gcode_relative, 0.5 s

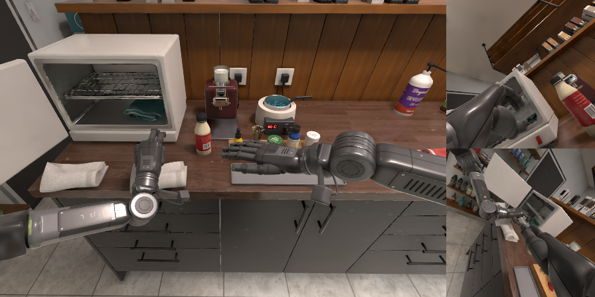R 438 -79 1044, 18 30 -94, 48 81 34, 30, tips 56 104 74, 27 143 97, 4 153 102, -18 145 97, -40 123 85. L 608 192 1025, 94 2 -34, -34 -1 -94, 26, tips 12 -31 124, 21 -73 125, 4 -72 125, -10 -43 56, -22 -42 51. Base. Head 0 39. Camera 84 2 1444, 77 0 -64, 0 -100 0

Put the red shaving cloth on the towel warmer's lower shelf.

T1 G91 G1 X-0.2 Y-0.5 Z0.1 A0.0 B0.0 C0.0 S29.5
T2 G91 G1 X-0.2 Y-0.5 Z0.2 A0.0 B0.0 C0.0 S26.3
M100 (base) -4.9 -122.3 0.0
